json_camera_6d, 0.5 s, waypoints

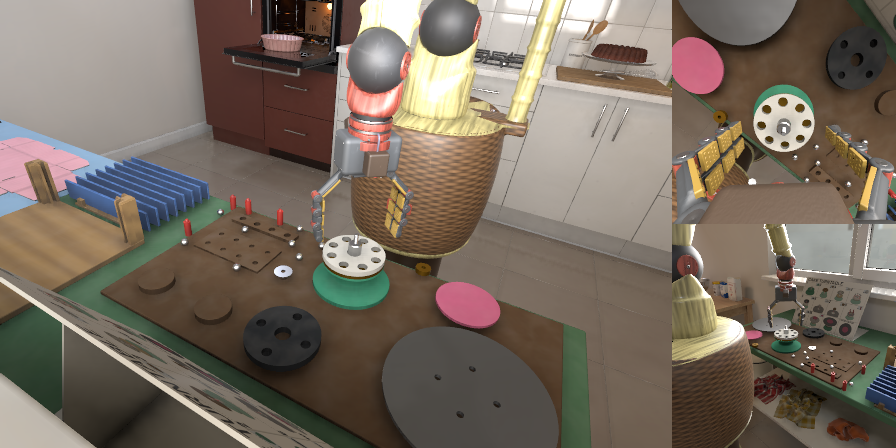R 36 16 665, -8 85 53, -95 10 -30, 124. Camera 483, 7 -85 -53
{"arm": {"position": [0.036, 0.016, 0.665], "rotation": [0.301, 0.523, -0.797, -0.950, 0.098, -0.295], "gripper": 0.124}}

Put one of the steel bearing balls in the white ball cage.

{"arm": {"position": [0.004, -0.018, 0.711], "rotation": [0.224, 0.531, -0.818, -0.972, 0.055, -0.230], "gripper": 0.080}}
